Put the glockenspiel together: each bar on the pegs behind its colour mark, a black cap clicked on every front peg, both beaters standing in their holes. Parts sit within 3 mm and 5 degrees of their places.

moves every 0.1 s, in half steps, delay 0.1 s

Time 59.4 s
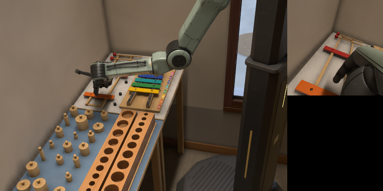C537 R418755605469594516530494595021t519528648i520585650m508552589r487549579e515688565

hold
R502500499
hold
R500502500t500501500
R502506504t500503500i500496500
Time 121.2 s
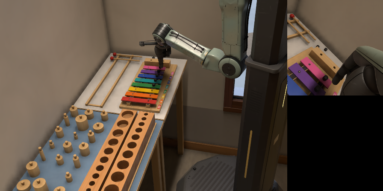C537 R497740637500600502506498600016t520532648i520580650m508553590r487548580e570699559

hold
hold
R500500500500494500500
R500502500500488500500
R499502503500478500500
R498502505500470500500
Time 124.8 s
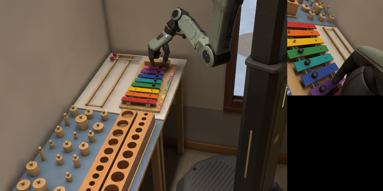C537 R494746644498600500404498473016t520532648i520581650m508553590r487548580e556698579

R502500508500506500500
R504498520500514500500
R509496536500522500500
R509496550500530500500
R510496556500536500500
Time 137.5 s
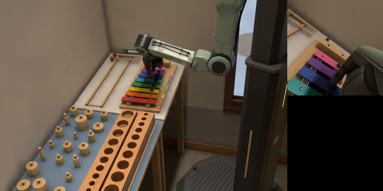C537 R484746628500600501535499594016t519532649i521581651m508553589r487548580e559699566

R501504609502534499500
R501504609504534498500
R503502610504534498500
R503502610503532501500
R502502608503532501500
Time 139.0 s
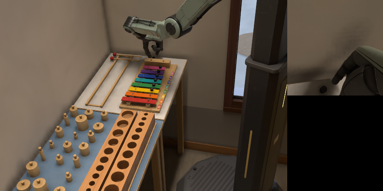C537 R485758690502600501584498554016t519532649i521581651m508553589r487548580e518677610

hold
hold
R500508512500496500500t500504500i500495500
R499518519501490502500t500504499i500495499
R499524514t501508498i501491498m500500498r500500498
R500524504500498500500t500502500i500498500m499500500r500500501
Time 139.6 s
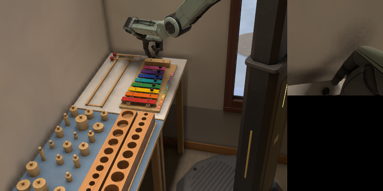C537 R485759692502600501583498555013t519534649i521579651m508553589r487548580e518676611

R501516502t500502499i500496499r500500499
R500508500t500505499i501493498m500500497r500500497
Rt500499500i500502500m500500501r500500501
Ri499505501r500500502
Rt500496502i499506502
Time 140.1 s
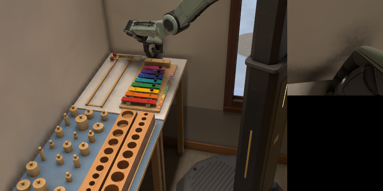C537 R485764693502600501582498557003t520540647i522571649m508553587r487548577e516674613

Ri499502501
Rt500501500i500499500
Rt500505500i501495500
Rt500507500i501494500
Ri501495500
Rt500503499i500497499m500500499r500500499
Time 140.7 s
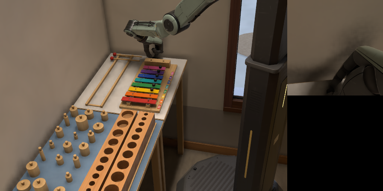C537 R485764693502600501582498557003t520540649i522572651m508553590r487549580e516674613

Ri500497499m500500498r500500498
Rm500500497r500500497
Rm500500497
R500496500r500500498
R500492500
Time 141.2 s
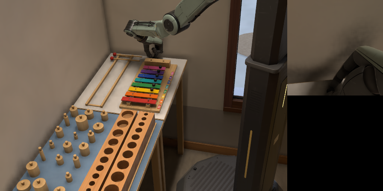C537 R485764693502600501582498557002t520541649i521571650m508553587r487549577e516674613

R500488500
R500478500
R501464497
R500450491500496500500
R498438480500494500500
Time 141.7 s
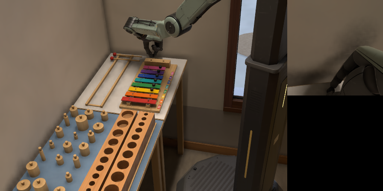C537 R485758693502600501582498557002t520541649i521571650m508553586r487549576e518677611

R501442468500492500500
R499464444500486500500
R496486422499480498500
R495496404499476498500
R496500393500474500500
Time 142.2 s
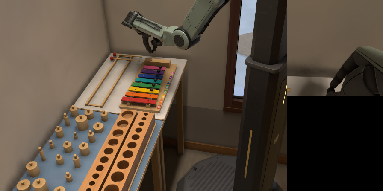C537 R485747681501600502575498566002t520541649i521571650m508553586r487549576e527687597

R497502390500472500500
R497502390499472498500
R497502390497472499500
R494502389498472501500
R496502388498472501500
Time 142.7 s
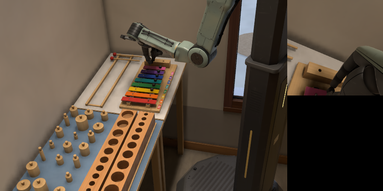C537 R484746651501600502556498583002t520541649i521571650m508553586r487549576e543697577

R496502388499472498500
R496502388497472499500
R494502389497472499500
R494502389498472501500
R497502390498472501500
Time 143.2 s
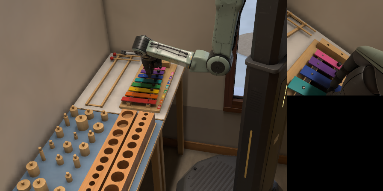C537 R483746621501600503532497595002t520541649i521571650m508553586r487549576e559699565

R497502390497472499500
R494502394497472499500
R495510421496480500500
R498522455496488500500
R498522480
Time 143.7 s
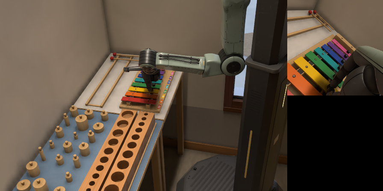C537 R482747593500600503508497600002t520541649i521571650m508553586r487549576e569699565

hold
hold
hold
R500502500
R502506499
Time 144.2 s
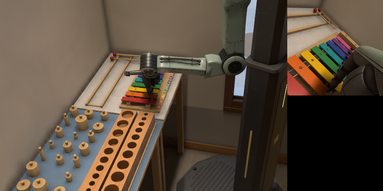C537 R482750591500600502506498600002t520541649i521571650m508553586r487549576e570699565

R502510499
R499510498
R500506500
R500502500
hold
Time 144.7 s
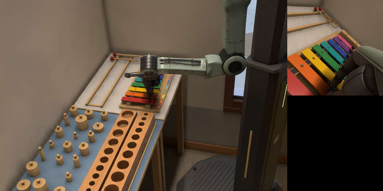C537 R482752591500600502506498600002t520541649i521571650m508553586r487549576e570699565

hold
R500502500t500501500i500499500
R500504500t500499500i500499500
R500504500i500501500
Rt500499500
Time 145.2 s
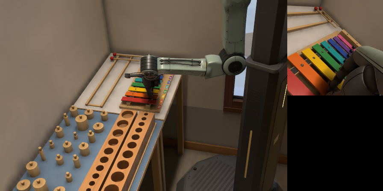C537 R482752591500600502506498600003t520540649i521571651m508553586r487549576e570699565

R500502500t500499500i500502500
Rt500498500
R500498500t500495500i499505500
R500492500t500492500i499509500m500500502r500500502
R501482502t500494500r500500503
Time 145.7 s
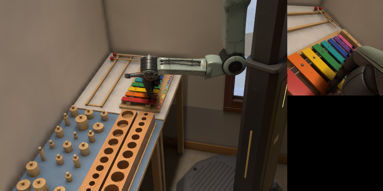C537 R482752591500600502506498600008t519536649i521574650m508553586r487549576e570699565

R503470510500498500500i499505500m500500502
R509464536494492501500m500500502
R516466562489488501500r500500501
R521478571488486502500
R520490566489484504500
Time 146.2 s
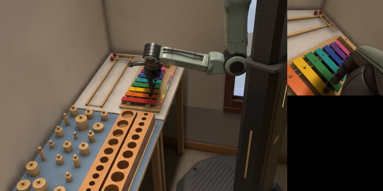C537 R484744600500600496500504600016t519531649i520581650m508553589r487548579e573699564

R518498566489484504500
R519500565488484502500
R521500564489484501500
R521500564490484503500
R527500561488484502500
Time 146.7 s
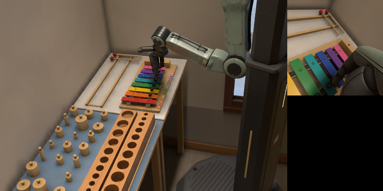C537 R490743617499599483484517597017t519531649i520581650m508553590r487548580e574698559

R537502555489482501500
R545504553489480501500
R553506546489478501500
R562506539489478501500
R572508531491476500500
